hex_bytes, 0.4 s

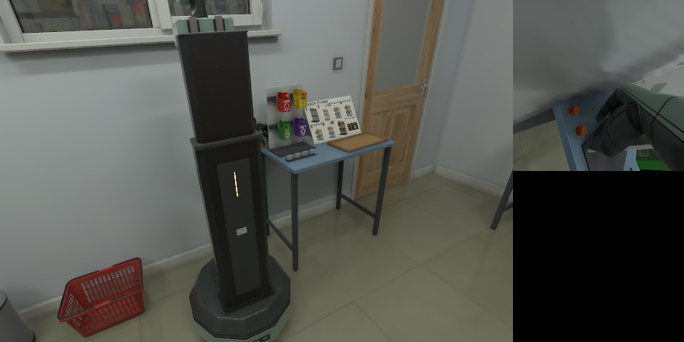R 23 564 1682, 36 92 -14, 57 -10 82, 19, tips 19 29 148, 20 82 150, 8 52 90, -14 48 79. Base. Camera 622, -3 43 90, 100 8 0

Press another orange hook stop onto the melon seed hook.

8137FD8367FB7F2800D53800800800800800800800800800800800800800800800
